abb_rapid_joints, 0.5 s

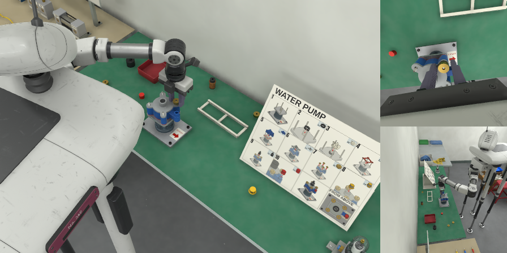R joints -58 93 89 122 87 90 124, 649 -22 144, -1 1 -100, -15 -99 -1, 33. Torso joints 669. Base. Camera -206 -543 1250, 55 30 -78, 47 -88 -1
MoveAbsJ [-57.7,93.1,88.7,121.9,86.5,90.1,124.1], vmax, fine, tool0;
g_MoveTo 32.5;
Set_torso [668.5];
Set_base [0.0,0.0,0.0];

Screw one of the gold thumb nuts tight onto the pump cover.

MoveAbsJ [-57.7,95.6,90.1,122.1,85.4,87.7,57.6], vmax, fine, tool0;
Set_base [-0.1,0.0,0.0];
